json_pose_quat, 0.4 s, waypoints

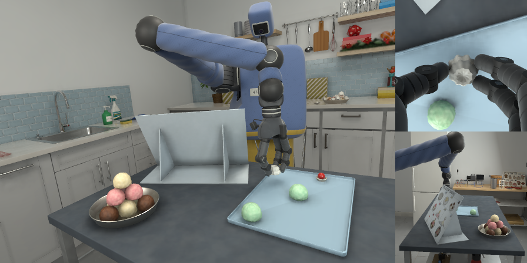R 633 0 63, 0 1 -100, -77 64 1, 31, tips 0 -27 176, 15 26 177, -15 26 177. Camera 1425 -34 371, -94 -26 -20, -25 96 -9
{"arm": {"position": [0.633, 0.000, 0.063], "rotation": [0.001, 0.424, -0.906, -0.004], "gripper": 0.031, "thumb": [0.000, -0.027, 0.176], "index": [0.015, 0.026, 0.177], "middle": [-0.015, 0.026, 0.177]}}

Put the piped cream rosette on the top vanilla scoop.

{"arm": {"position": [0.761, -0.016, 0.131], "rotation": [0.001, 0.359, -0.933, -0.003], "gripper": 0.016, "thumb": [0.000, -0.022, 0.174], "index": [0.015, 0.023, 0.177], "middle": [-0.015, 0.022, 0.176]}}
